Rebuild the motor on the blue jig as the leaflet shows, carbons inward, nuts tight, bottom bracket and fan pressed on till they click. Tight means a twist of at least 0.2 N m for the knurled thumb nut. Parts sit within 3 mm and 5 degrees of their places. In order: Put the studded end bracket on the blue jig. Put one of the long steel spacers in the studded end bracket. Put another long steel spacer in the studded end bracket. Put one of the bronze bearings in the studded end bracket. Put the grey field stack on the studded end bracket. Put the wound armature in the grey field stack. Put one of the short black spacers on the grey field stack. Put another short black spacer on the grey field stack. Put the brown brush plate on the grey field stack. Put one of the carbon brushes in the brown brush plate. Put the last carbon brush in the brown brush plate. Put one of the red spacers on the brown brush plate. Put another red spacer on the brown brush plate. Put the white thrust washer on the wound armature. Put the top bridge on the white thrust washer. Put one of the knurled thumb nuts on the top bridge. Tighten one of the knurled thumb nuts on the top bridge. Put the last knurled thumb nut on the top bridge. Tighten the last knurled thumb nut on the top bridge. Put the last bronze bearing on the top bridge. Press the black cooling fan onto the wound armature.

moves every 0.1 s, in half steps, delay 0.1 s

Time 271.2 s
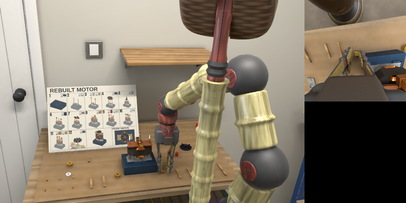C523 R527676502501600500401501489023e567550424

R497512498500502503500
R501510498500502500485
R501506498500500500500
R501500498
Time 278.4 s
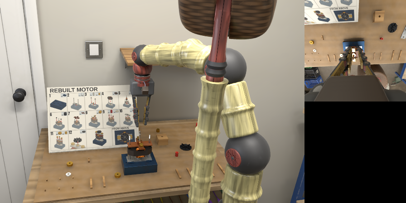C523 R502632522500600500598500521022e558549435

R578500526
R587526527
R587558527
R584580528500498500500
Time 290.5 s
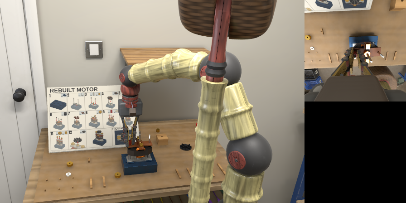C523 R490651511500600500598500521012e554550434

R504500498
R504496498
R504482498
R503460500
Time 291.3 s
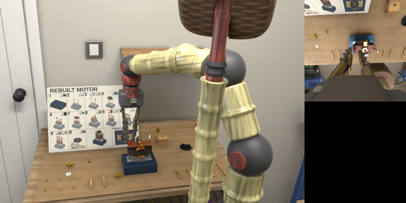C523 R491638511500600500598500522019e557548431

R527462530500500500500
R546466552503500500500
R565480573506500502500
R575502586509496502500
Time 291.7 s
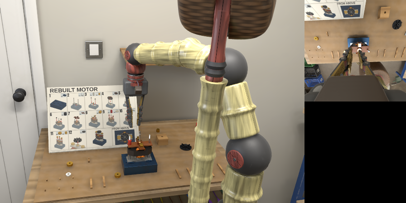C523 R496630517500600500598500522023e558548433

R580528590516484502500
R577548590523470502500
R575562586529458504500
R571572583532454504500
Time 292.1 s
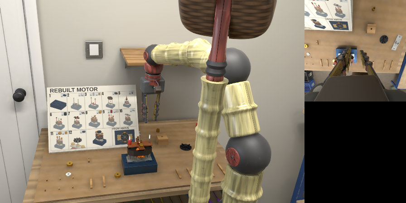C523 R513635536497599510595499533032e561549436

R570576580530452503500
R567576580529450502500
R568574583529450502500
R571572583527452500500
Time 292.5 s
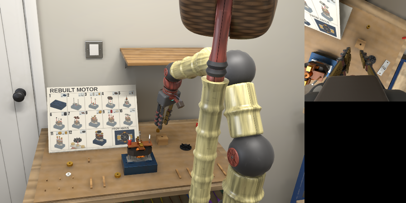C523 R528651554488595528577492563031e565551440

R574566585524452501500
R576558589520452500500
R579548591516452499500
R581538593511450498500
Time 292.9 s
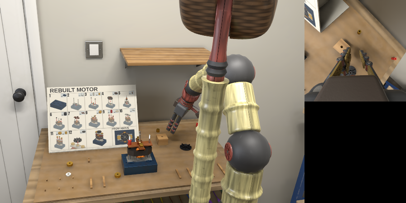C523 R543665572475590536551480584032e570557453

R584524595508450499500
R586514596508452499500
R587506595508462499500
R581500588503474500500
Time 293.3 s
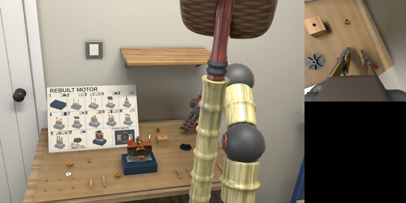C523 R564672595462588529513474596031e582574481

R563494569490488497500
R546494549479498494500
R534494538474500491500
R527494528472502491500
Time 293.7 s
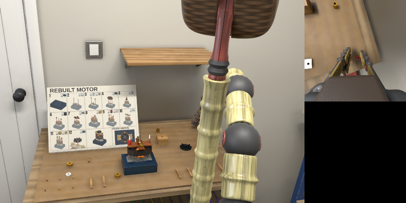C523 R577672608461590518504482598031e587586494

R518494516473502492500
R509496504484502495500
hold
hold
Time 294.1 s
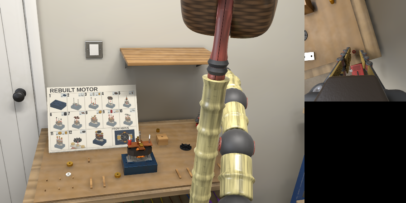C523 R582672613466594501504501600031e589603508

hold
hold
hold
R497498498
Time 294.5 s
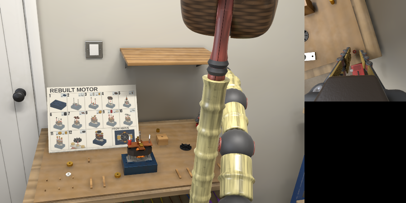C523 R582671613466594501505500600031e589603508

R494498495
hold
hold
hold
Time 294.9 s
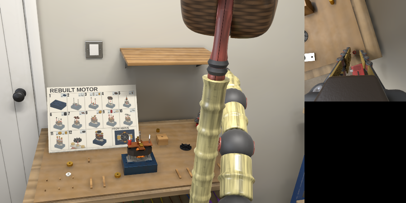C523 R581672613466594501505500600031e589602508

R496506495500500500493
R494518491
R494524491
R498520493
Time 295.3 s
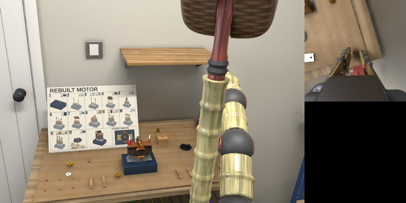C523 R581674612465594501505500600031e588602508

R500516497
R500512497
R498506496
hold
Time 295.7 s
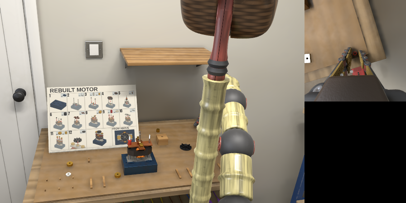C523 R580678612465594501505500600025e588603508

hold
R498502496
R498500496500500500483
hold
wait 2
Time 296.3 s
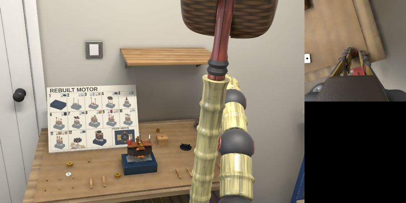C523 R580678612466594501505500600024e588603508

hold
hold
R500498497
hold
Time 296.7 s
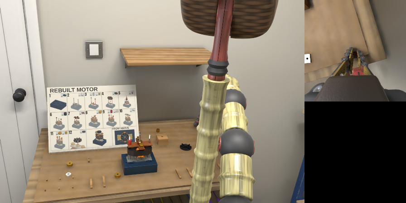C523 R580678612466594501505501600012e588603508

R500496497503500500495
R498486493
R493474490504500501500
R486470479515502504500
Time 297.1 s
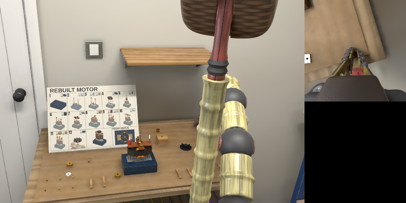C523 R580677612466594502505499600012e588601507

R481474468525506506500
R473478452524512508500
R460480433515522506500
R448484419505532506500
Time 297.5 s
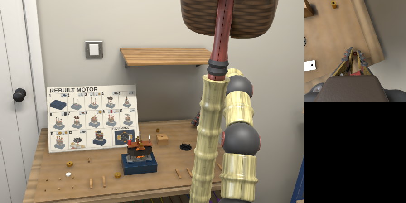C523 R574673602462590521515483597011e585580488

R439482407500538507500
R437478401497540508500
R435476397497542508500
R435474397495542506500
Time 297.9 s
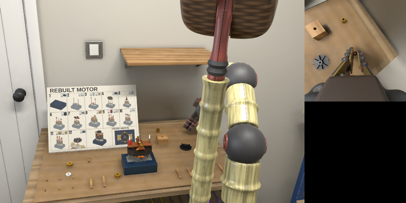C523 R560669582466588533545485588011e577563464

R435470397494542508500
R434464401492542507500
R434454404491540506500
R436446408489540504500
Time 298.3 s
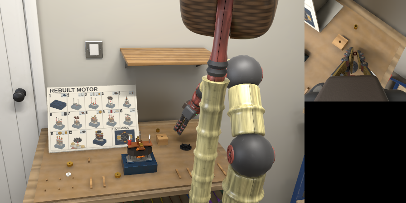C523 R545662561473588539571490570011e572553441

R439438412486542505500
R439430417485542504500
R441426419486542502500
R442426417487542500500
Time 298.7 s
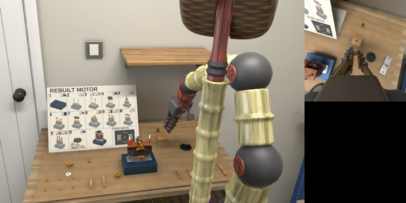C523 R533650545482590539588497548011e570548426

R442434414487538500500
R441442411487534500500
R442452414490522500500
R445460419493508500500
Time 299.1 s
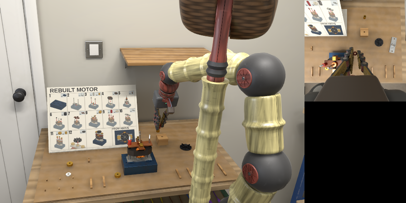C523 R519638526492593536597500523011e573546413

R457470441496500499500
R473478462
R488488483
hold
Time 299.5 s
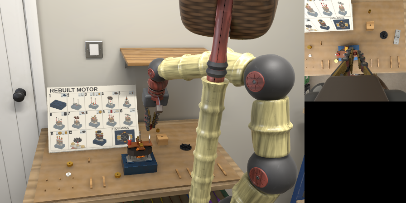C523 R511633515493594534598500521011e576545408

hold
hold
Re491484508
Re491484508
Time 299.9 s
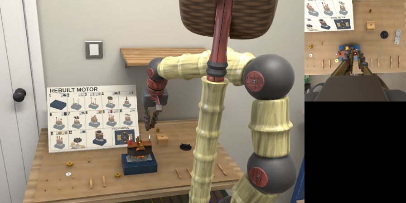C523 R510632515493594534598500521011e576545408

hold
hold
R505508496
R505520494498500499500
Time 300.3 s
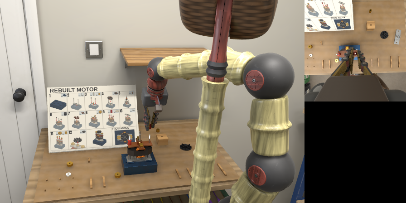C523 R510633515493594534598500522011e575545409

R504526495
R504524498
R505520496
R505512496
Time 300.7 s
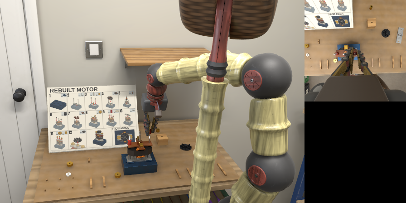C523 R511639514493594533598499521011e575545410

R504504498
R501500498
hold
hold
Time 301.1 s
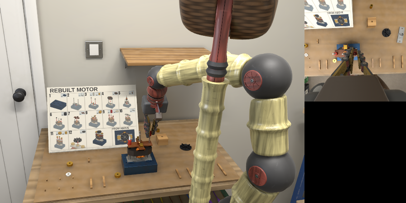C523 R511640514493594533598499521011e575545410

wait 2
R503498500
R503504500
R503516500
R503528500
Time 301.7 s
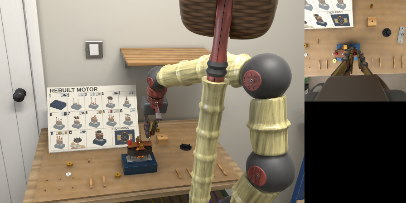C523 R511641514493594533598499522011e574545410

R503520500
hold
hold
hold
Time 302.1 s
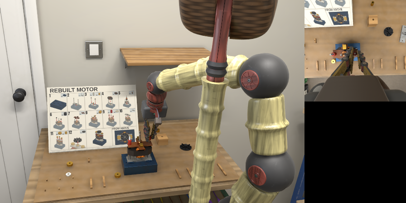C523 R511645514493594533598499522011e574546411

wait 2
R504496498
R506496499
R506496499
hold
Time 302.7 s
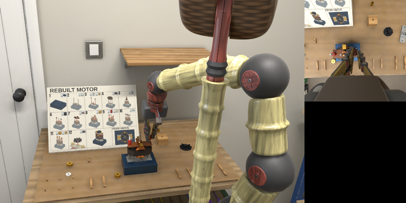C523 R511645514493594533598500522011e574546411

hold
R506506499
R506516499
R504520498
R504518498
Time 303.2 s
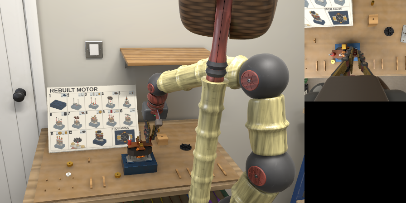C523 R511647514493594533598500522011e574546411

hold
hold
hold
R504498498500500500510
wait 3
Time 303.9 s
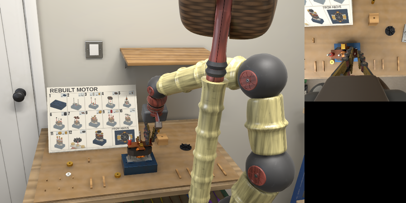C523 R511649514493594533598500522011e573546412

hold
R503496500
R502494501
R503480500
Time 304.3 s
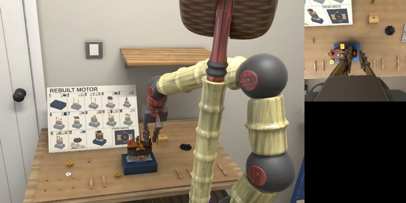C523 R512649514493594533598500522022e573546412

R503460500
R501436498
R498422496497502500516
R489426492494504498500
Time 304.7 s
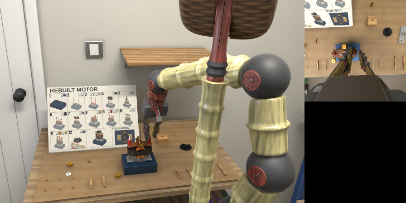C523 R511641514493594533598500522022e575545410

R472440487491506498500
R448464479490508497500
R428486473490508497500
R408514469488510499500
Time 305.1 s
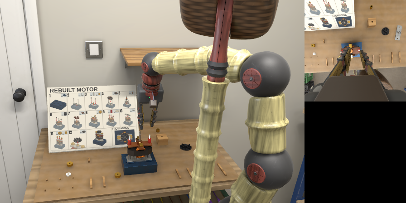C523 R505629511495596528598500517035e573544412

R395534470486512499500
R394550471484510498500
R395558474484510501500
R399562475484512501500
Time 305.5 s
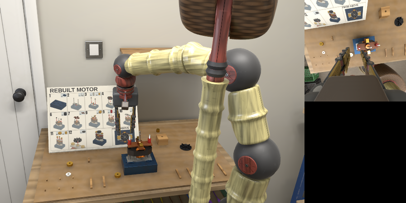C523 R483635505500598519600499510038e559546424

R402564474484512501500
R402568474485512504500
R401570476485510504500
R402570474488508503500
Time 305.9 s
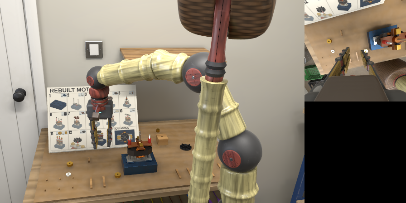C523 R461650501501600507600499501038e541553435

R404570476490508503500
R410564477
R420556480
R439542485
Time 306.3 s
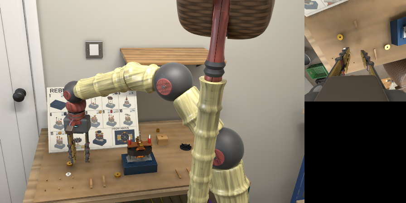C523 R439665496501600500600499495038e523563442

R462526491
R484510498
hold
hold
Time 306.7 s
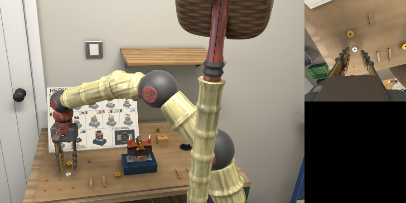C523 R429672494501600500600499495038e515568444

R503510500499500502493
R502522501
R502530504500500500500
R502526504
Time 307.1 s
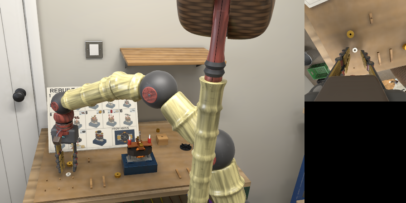C523 R429675495500600500600500496038e514569445

R503520502
R503512500
R504506498
hold
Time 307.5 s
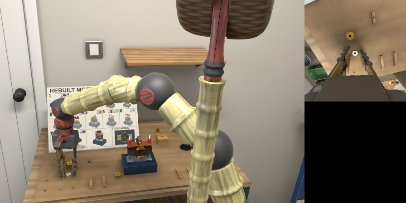C523 R429680495500600500600500496031e514570445

hold
R501500498
R503498500500500500490
R503498500500500500490
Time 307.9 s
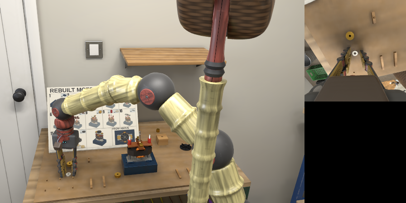C523 R429680495500600500600500496031e514570445

R503498500500500500481
hold
hold
hold
